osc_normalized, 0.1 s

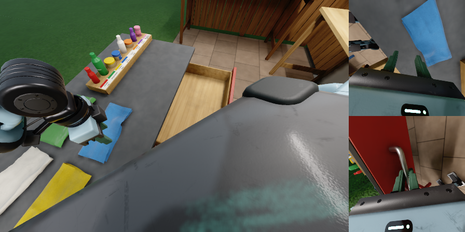R 287 -499 704, 59 50 -63, -49 -41 -77, 12. L 402 86 934, 0 -1 -100, 100 -1 0, 45. Base. Head -31 61. Camera 175 -34 1285, 42 -25 -87, -52 -85 0

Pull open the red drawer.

[-0.012, -0.010, 0.000, 0.000, 0.000, 0.000, 0.99, 0.000, 0.000, 0.000, 0.000, 0.000, 0.000, 0.18, 0.000, 0.000, 0.000, 0.000, 0.000]
